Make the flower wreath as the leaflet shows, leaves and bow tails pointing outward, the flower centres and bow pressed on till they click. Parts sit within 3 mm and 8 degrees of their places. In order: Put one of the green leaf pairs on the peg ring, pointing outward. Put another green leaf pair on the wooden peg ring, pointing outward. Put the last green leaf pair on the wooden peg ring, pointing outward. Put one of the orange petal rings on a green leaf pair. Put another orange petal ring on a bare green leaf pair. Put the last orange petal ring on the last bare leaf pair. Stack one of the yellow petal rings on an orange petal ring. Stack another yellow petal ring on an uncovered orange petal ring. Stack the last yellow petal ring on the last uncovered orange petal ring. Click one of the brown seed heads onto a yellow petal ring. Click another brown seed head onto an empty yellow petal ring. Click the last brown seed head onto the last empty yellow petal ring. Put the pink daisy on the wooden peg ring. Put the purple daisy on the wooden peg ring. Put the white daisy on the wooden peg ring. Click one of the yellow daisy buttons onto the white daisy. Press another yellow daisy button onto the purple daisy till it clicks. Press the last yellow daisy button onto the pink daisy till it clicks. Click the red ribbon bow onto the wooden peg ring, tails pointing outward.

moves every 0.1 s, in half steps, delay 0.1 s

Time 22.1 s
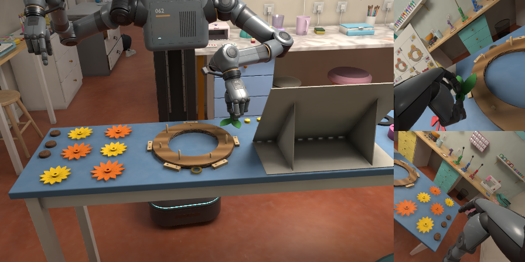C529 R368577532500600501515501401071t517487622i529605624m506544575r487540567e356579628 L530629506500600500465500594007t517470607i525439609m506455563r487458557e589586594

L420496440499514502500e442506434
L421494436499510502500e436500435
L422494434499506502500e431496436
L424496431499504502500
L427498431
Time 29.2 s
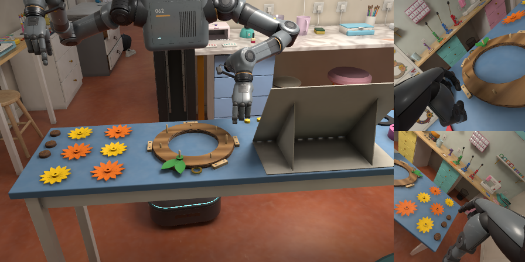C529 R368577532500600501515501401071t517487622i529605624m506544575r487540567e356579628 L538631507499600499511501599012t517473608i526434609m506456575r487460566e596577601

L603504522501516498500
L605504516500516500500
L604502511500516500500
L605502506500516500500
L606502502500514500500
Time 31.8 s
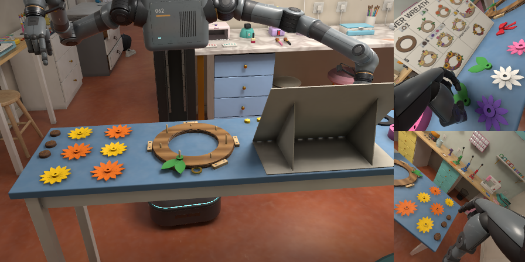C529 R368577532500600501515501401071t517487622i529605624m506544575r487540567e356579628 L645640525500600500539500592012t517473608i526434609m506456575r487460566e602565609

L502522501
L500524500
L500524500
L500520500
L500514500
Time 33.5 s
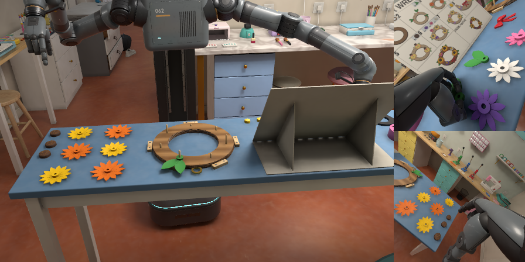C529 R368577532500600501515501401071t517487622i529605624m506544575r487540567e356579628 L646648525500600500539500592007t517471607i525439608m506456572r487460564e600570605

Lm500500497r500500497
Lm500500497r500500497
L500498500m500500497r500500497
L500490500
L496478499m500500497r500499498
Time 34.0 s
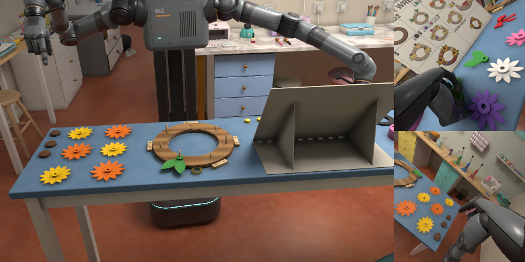C529 R368577532500600501515501401071t517487622i529605624m506544575r487540567e356579628 L645647525500600500539500592006t516470607i525439608m506456568r487460559e601569606

L479458494
L458446489m500500497r500499499
L435446487
L419450482500500500500t503493497m500499498r500499499e512440544
L410460480500488500500
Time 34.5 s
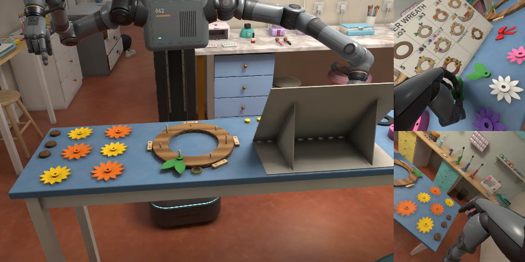C529 R368577532500600501515501401071t517487622i529605624m506544575r487540567e356579628 L635635522500600500539500592006t516470607i525439608m506456564r487458557e605558617

L406466479500474500500
L402474481500468500500
L402476481499466502500
L400480483500466503500t502492497i499508496
L399480482500466503500
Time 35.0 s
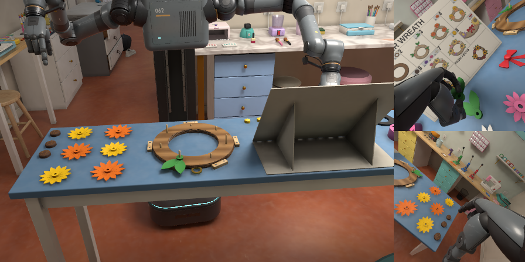C529 R368577532500600501515501401071t517487622i529605624m506544575r487540567e356579628 L609627517501600501514499599006t517470607i525439609m506455563r486458557e605545623

L398482483499466502500
L398484486499464502500
L401486489499464502500
L402486487498464499500
L401490489498464499500
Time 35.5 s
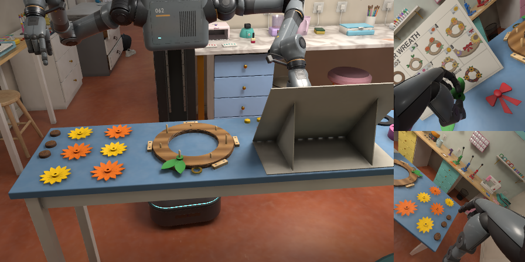C529 R368577532500600501515501401071t517487622i529605624m506544575r487540567e356579628 L581623513500600501481499598006t517470607i525439608m506455563r486458557e605553619

L400492490499464502500
L399496492499466502500e479564432
L398500493500466500500e468562419
L398506493503466500500
L400510490503466500500
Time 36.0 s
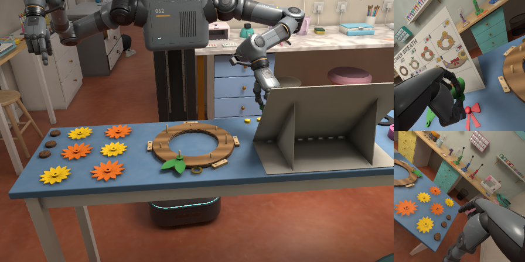C529 R368577532500600501515501401071t517487622i529605624m506544575r487540567e356579628 L556621511500600499452500588006t517470607i525439608m506455563r486458557e601567605

L405516484500466500500
L408520473500466500500
L419526455500464500500e410538413
L437530438500466500500
L458530429500470500500
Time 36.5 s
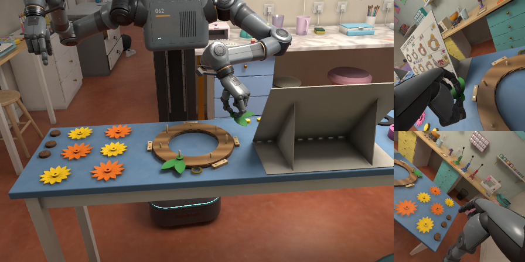C529 R368577532500600501515501401071t517487622i529605624m506544575r487540567e356579628 L530626504500600500426500567006t517470607i525439608m506455563r486458557e581582580

L480526433500474500500
L496516452500486500500
L503510470499496502500
L505504486
hold
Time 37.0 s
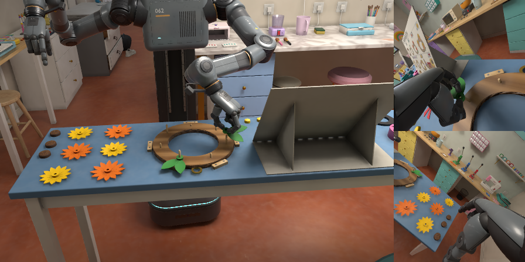C529 R368577532500600501515501401071t517487622i529605624m506544575r487540567e356579628 L524632489500600500415500552006t517470607i525439608m506455563r486458557e565584569

hold
hold
L500502500496494499500
L502504501490484500500
L500506503487480500500
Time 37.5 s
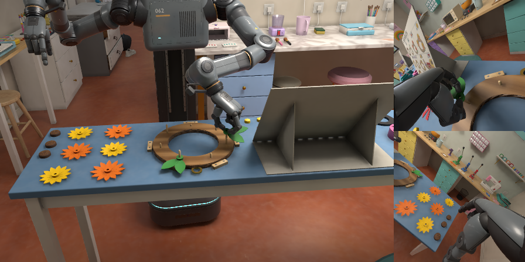C529 R368577532500600501515501401071t517487622i529605624m506544575r487540567e356579628 L525632488500600497413501549006t517470607i525440608m506455563r486458557e564585569

L500506503487482500500
L503506502490486500500
L502504501493490500500
L500504500e500498497
L500506500498498499500
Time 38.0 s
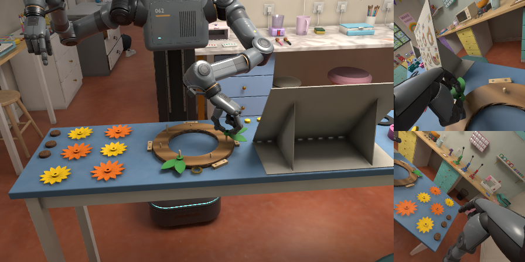C529 R368577532500600501515501401071t517487622i529605624m506544575r487540567e356579628 L525633488501599488407505537006t517470607i525439608m506455563r486458557e563587570

L500506500
L500508500
L500510500
L500510500
L500510500
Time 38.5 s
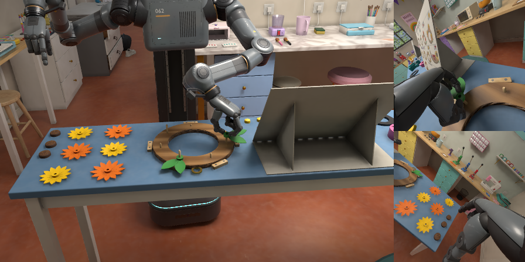C529 R368577532500600501515501401071t517487622i529605624m506544575r487540567e356579628 L525636488501599488407506536006t517470607i525439608m506455563r486458557e563588570

L502510501
L502512501
L500512500
L500512500
L500512500
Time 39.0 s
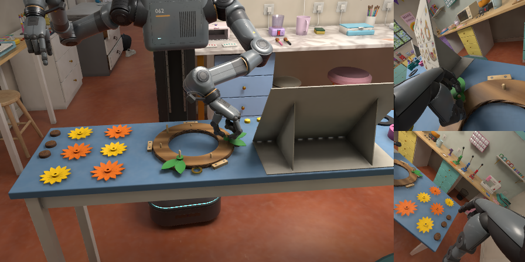C529 R368577532500600501515501401071t517487622i529605624m506544575r487540567e356579628 L525638488502599488407506536006t517470607i525439609m506455563r486458557e562589570

L500512500
L500512500
L500512500
L500510500
L500508500
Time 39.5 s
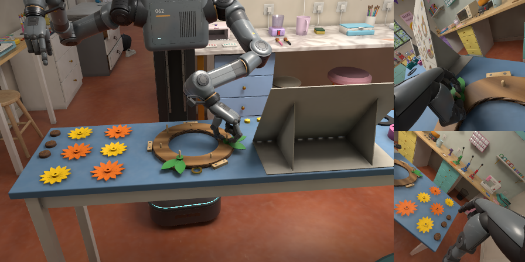C529 R368577532500600501515501401071t517487622i529605624m506544575r487540567e356579628 L525641488501599488407506536007t517470607i525439609m506455563r486458557e562590571

L500508500
L500506500t501496499i499504498
Lt500499500i500500501
Lt500501500i500499500
Lt500502500i500498501
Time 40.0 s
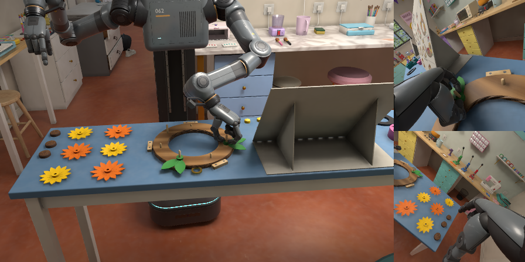C529 R368577532500600501515501401071t517487622i529605624m506544575r487540567e356579628 L525643488502599487407506536007t517471608i525439608m506455563r486458557e561590571

Lt500503500i500497500
Lt500503500i500497500
Lt501504500i501494500m500501504r500501504
Lt501502500m500502507r500501505
Li500497500m500501508r500501505
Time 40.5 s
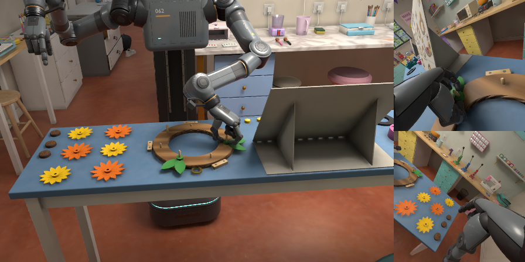C529 R368577532500600501515501401071t517487622i529605624m506544575r487540567e356579628 L525643488501599488407506536014t517475608i526433609m506456565r487458559e561590571

Lm500500506r500501505
L500496500m500499505r500501505
L500492500
L500492500m500500502
hold
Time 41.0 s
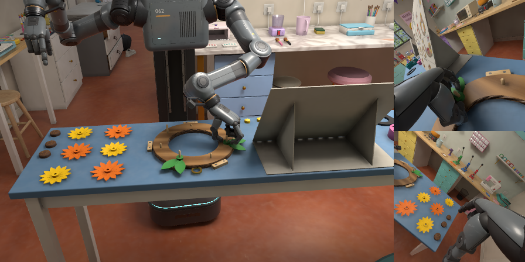C529 R368577532500600501515501401071t517487622i529605624m506544575r487540567e356579628 L525642488501599488407506536015t517476608i526432609m506456574r487460566e561590571

hold
hold
L502490501
L502478501502500501500
L503460502e512482494
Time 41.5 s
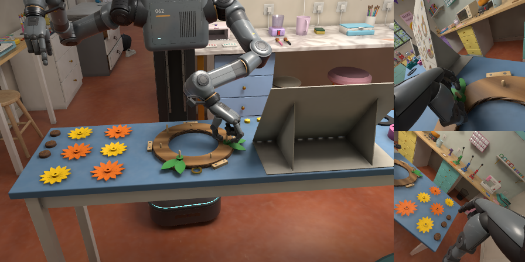C529 R368577532500600501515501401071t517487622i529605624m506544575r487540567e356579628 L525640488501599488407506536015t517476608i526432609m506456575r487460566e562590571

L510450510503500500500
L535464534
L560488557503500500500t500498500i500502500
L579506561504500501500t500497499
L587512550504500501500t500498500e571492558
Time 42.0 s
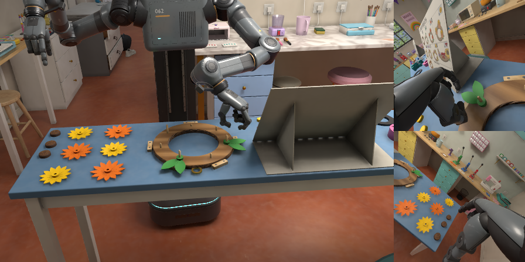C529 R368577532500600501515501401071t517487622i529605624m506544575r487540567e356579628 L536633499501600490407504536013t517474607i526433609m506456575r487460566e575588579

L592512537504500501500t500498499i500502499e564482555
L595508526504498501500t500500501i500500501e556480552
L597504520504494501500t500499500i500502500m500500499e549480549
L600500517503492500500t500501500i500499500m500500501e542476544
L598500519503490500500i500499500m500500501
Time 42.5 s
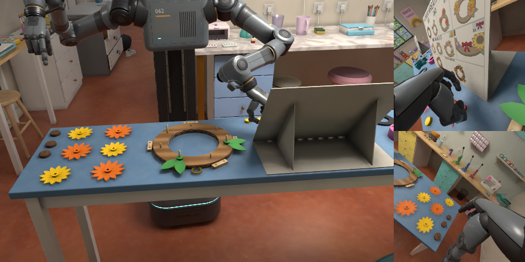C529 R368577532500600501515501401071t517487622i529605624m506544575r487540567e356579628 L563635506500600493406502533011t517473607i526435609m506456574r487460566e590582593

L598500523504490501500t500501500
L595496526504490501500
L596494532503490500500
L592498537503490500500e530464547
L590500540503490500500e527462548
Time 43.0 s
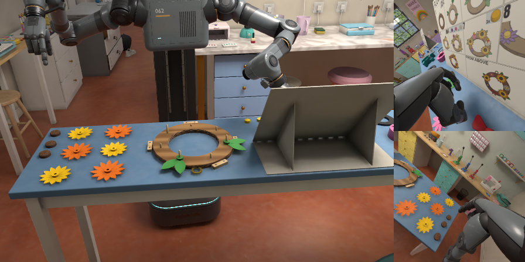C529 R368577532500600501515501401071t517487622i529605624m506544575r487540567e356579628 L589634515500600497403501524012t517474607i526434609m506456575r487460566e599574606

L591502543503490500500e523464547
L589506541503490500500e519464544
L579512534503492500500
L568520526503492500500
L548520513
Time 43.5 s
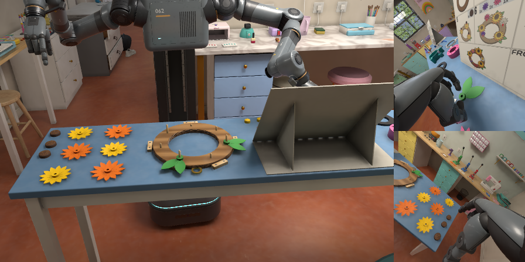C529 R368577532500600501515501401071t517487622i529605624m506544575r487540567e356579628 L612637525500600500401500516012t517474607i526434609m506456575r487460566e603567616

L526516505500496500500
L510510500
hold
hold
hold
L502508501
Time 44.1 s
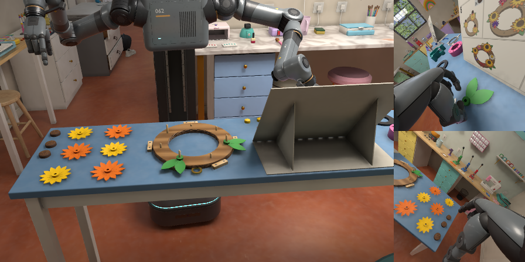C529 R368577532500600501515501401071t517487622i529605624m506544575r487540567e356579628 L615640525500600500401500514012t517474607i526434609m506456575r487460566e603568617

L502516501
L500522503
L499526502
L499526502
L502522501
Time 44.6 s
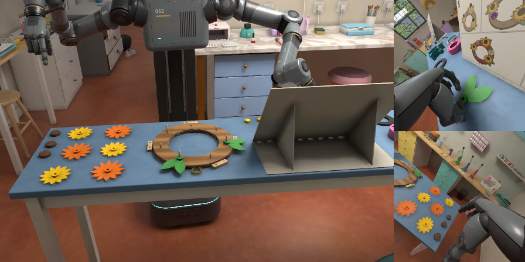C529 R368577532500600501515501401071t517487622i529605624m506544575r487540567e356579628 L616644525500600500401500514012t517474607i526434609m506456575r487460566e603570616

L502514501
L500510500
hold
hold
Lt500498500i500502501
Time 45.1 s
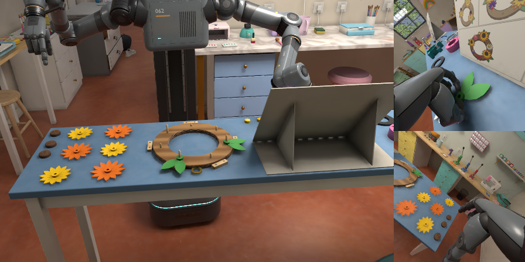C529 R368577532500600501515501401071t517487622i529605624m506544575r487540567e356579628 L616647526500600499401500514012t517474607i526434608m506456575r487460566e602572616

Lt500495500i500504500
hold
Lt500501500i499504501
Li499504501
Lt500500499i500500501m500500499
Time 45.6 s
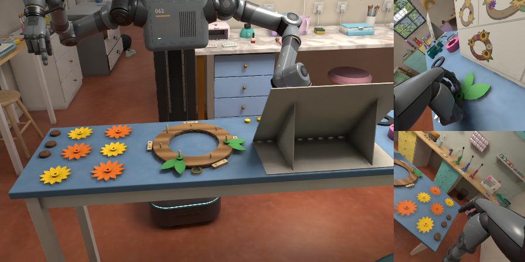C529 R368577532500600501515501401071t517487622i529605624m506544575r487540567e356579628 L616647526500600499401500514009t517473608i525439609m506456575r487460566e602572616

Lt501495498i500501499m500500498r500500499
Lt501491497i500503497m500500497r500500497
Li500505497m500500497
Lt501492498i499507498m500500497r500500497
Lm500500497r500500497
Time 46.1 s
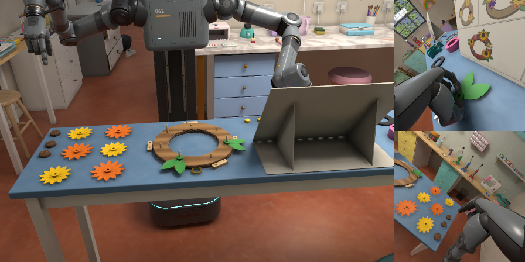C529 R368577532500600501515501401071t517487622i529605624m506544575r487540567e356579628 L616648526500600499401500514006t517470607i525439608m506456572r487460563e602572616

L500502500m500500497r500500497
Lm500500497r500500497
L500502500502502501500
L498494499502504501500m500500497r500499497
L496482499500508500500
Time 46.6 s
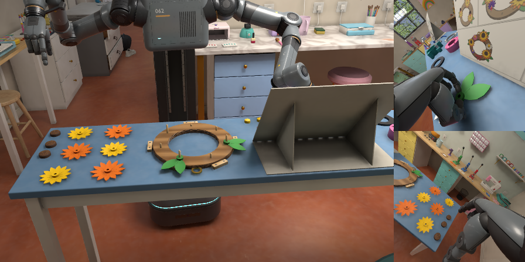C529 R368577532500600501515501401071t517487622i529605624m506544575r487540567e356579628 L616647526500600500401500515006t517470607i525439608m506456568r487460559e602572616

L486462499501518498500t502491497i500508496m500500497
L472450497501526498500r500499499
L452450494500530500500
L433456493500534500500m500499499r500499499
L423468490500536500500e503478502
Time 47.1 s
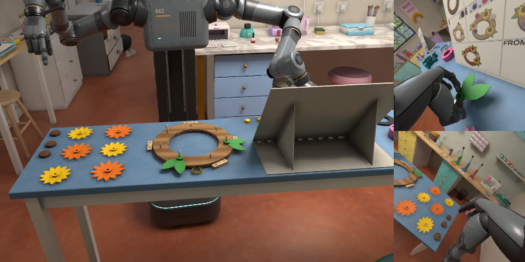C529 R368577532500600501515501401071t517487622i529605624m506544575r487540567e356579628 L605636524501600500408501539006t517470608i525439609m506456564r487458557e604564620

L417478491500536500500e501488498
L416486489502536501500e501494496
L416492489500536503500e499504492
L416494489499536502500
L414494491500536500500
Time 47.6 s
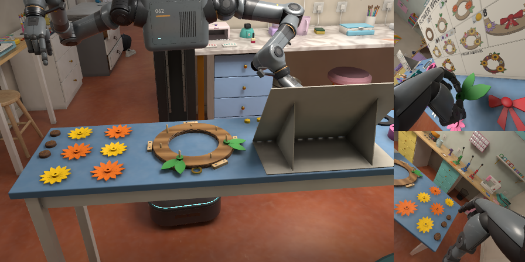C529 R368577532500600501515501401071t517487622i529605624m506544575r487540567e356579628 L582632521500600500426500568006t517470608i525439609m506455564r486458556e604564618

L414496491500536500500
L414498491502536501500
L416496489500536500500
L416496489499536502500
L414498491499536502500e489516472
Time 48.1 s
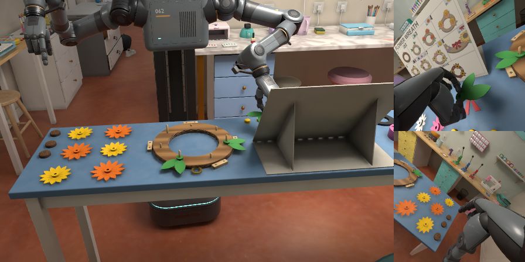C529 R368577532500600501515501401071t517487622i529605624m506544575r487540567e356579628 L558631519501600500454500589006t517470608i525439609m506455564r486458556e602570613

L414496491500536500500e488514466
L413496490502536501500
L416496489502536501500
L416496489499536502500
L414498491499536502500
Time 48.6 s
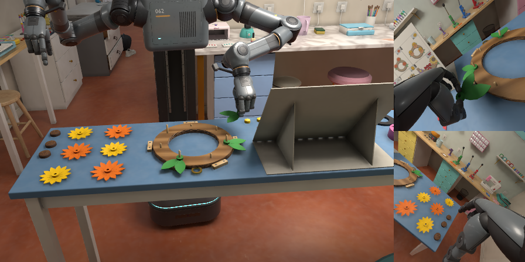C529 R368577532500600501515501401071t517487622i529605624m506544575r487540567e356579628 L534630516500600500487500599006t517470608i525439609m506455564r486458556e598575603

L416496489500534500500
L414496491500536500500e475508454
L414496491500536503500
L416496489500536503500
L414496491500536500500
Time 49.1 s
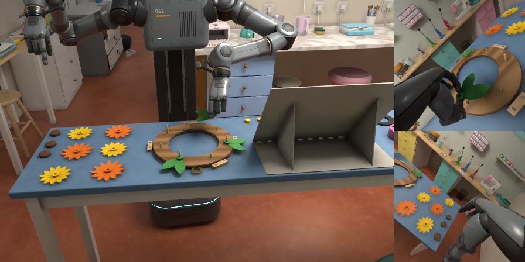C529 R368577532500600501515501401071t517487622i529605624m506544575r487540567e356579628 L511629513500600500522500598006t517470608i525439609m506455564r486458556e590579590

L416496489500536500500
L413498490499536502500
L416498489499536502500
L414500491500536500500
L417500491500534500500e453492453
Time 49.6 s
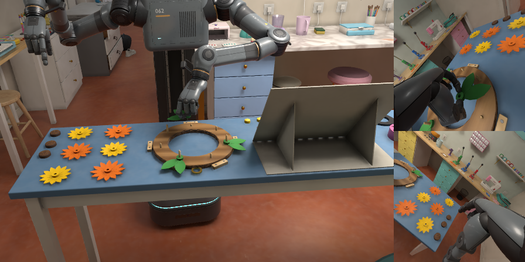C529 R368577532500600501515501401071t517487622i529605624m506544575r487540567e356579628 L489628510501600500551499586006t517470608i525439609m506455564r486458556e581581579

L426506492499532502500
L438510493499528502500
L458514496500518503500
L480512497500510503500
L493508500
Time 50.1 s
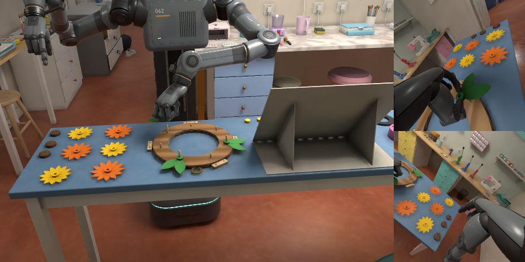C529 R367577532500600501515501401071t517487622i529605624m506544575r487540567e356579628 L473631508500600500570500571006t517470608i525439609m506455564r486458556e569580569

L500502500500502500500
hold
hold
hold
L503504500496500505500
L504510498496500509500
